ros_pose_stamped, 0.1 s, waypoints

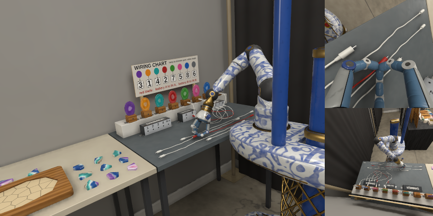R 403 166 841, 0 55 -83, 87 41 27, 2, tips 0 -9 133, 6 4 129, -8 7 133. Base. Camera -491 943 1347, 81 -52 -26, -56 -82 -11
pose: {position: {x: 0.4028, y: 0.1660, z: 0.8406}, orientation: {x: -0.481, y: -0.828, z: -0.249, w: 0.145}}
gripper: {position: 0.0021}
thumb: {thumb_x: 0.0000, thumb_y: -0.0090, thumb_z: 0.1328}
index: {index_x: 0.0062, index_y: 0.0039, index_z: 0.1294}
middle: {middle_x: -0.0083, middle_y: 0.0068, middle_z: 0.1327}
base: {forward: 0.0000, left: 0.0000, turn_left: 0.000}

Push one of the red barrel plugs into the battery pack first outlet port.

pose: {position: {x: 0.4030, y: 0.1638, z: 0.8514}, orientation: {x: -0.478, y: -0.829, z: -0.249, w: 0.149}}
gripper: {position: 0.0000}
thumb: {thumb_x: 0.0000, thumb_y: -0.0030, thumb_z: 0.1288}
index: {index_x: 0.0032, index_y: 0.0019, index_z: 0.1274}
middle: {middle_x: -0.0013, middle_y: 0.0008, middle_z: 0.1267}
base: {forward: 0.0001, left: -0.0001, turn_left: 0.001}
